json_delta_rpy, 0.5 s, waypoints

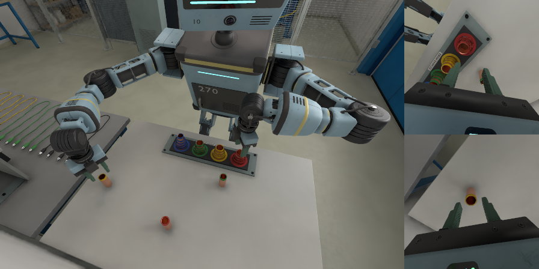R 594 -345 98, -1 0 -100, -87 49 1, 47. L 345 155 152, 0 -1 -100, 87 49 0, 51. Base. Camera 801 143 727, -62 -20 -75, -31 95 0

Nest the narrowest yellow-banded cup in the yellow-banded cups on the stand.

{"right": {"position": {"x": -0.2, "y": 0.1, "z": 0.2}, "rotation": {"roll": 0.0, "pitch": -0.1, "yaw": 0.0}}, "left": {"position": {"x": 22.1, "y": 175.1, "z": 1.2}, "rotation": {"roll": 0.0, "pitch": -0.5, "yaw": 0.0}}, "base": {"forward": -0.2, "left": 0.1, "turn_left": 0.0}}
